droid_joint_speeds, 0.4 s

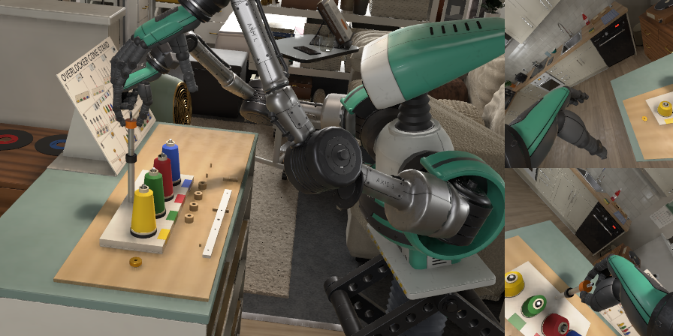R joints 92 37 -44 85 51 -99 31, 633 -222 1097, 1 -2 -100, 100 -3 1, 8, tips 15 30 124, 17 64 125, 7 43 72, -9 40 64, -21 39 57. L joints 119 12 -40 58 47 -115 28, 585 120 1296, 0 -1 -100, -100 0 0, 96, tips 15 12 123, 21 -106 124, 4 -106 125, -13 -107 122, -28 -104 102. Torso joints 196. Base. Camera 602 1126 1627, -17 -89 -43, -99 15 8

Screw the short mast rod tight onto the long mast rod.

[0.02, -0.04, -0.04, -0.02, -0.08, -0.06, 0.13, 1.00, 0.002, 0.003, -0.001, 0.000, -0.003, -0.003, 0.000, 0.000, -0.010, 0.000, 0.001, -0.011, -0.001, 0.000, -0.004, 0.00, 0.00, 0.00, -0.01, 0.00, 0.00, 0.00, 0.00, 0.000, 0.000, 0.000, 0.000, 0.000, 0.000, 0.000, 0.000, 0.000, 0.000, 0.000, 0.000, 0.000, 0.000, 0.000, 0.000, 0.000, 0.000, 0.000]
